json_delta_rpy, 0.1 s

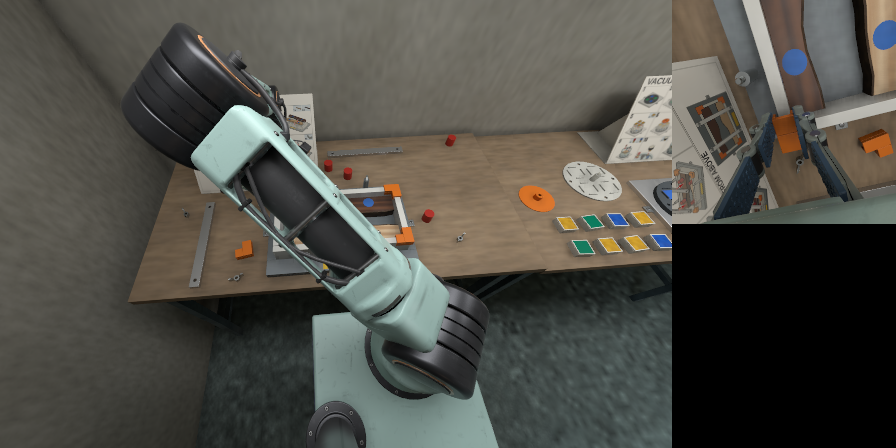R 511 241 949, 0 0 -100, -100 1 0, 26. Base. Head -5 58. Camera -11 129 1553, 53 -5 -85, -9 -100 0

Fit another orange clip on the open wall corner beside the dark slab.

{"arm": {"grip": 0.01}}
